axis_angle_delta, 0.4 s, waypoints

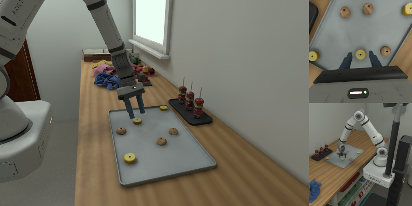R 499 80 51, 19 -32 -93, -85 -53 1, 52. Base. Camera 334 -575 412, 31 85 -42, 94 -33 4

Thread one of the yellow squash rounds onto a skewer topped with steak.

position: -0.1 0.1 -3.1; rotation: 0.35 0.87 0.34 0.2
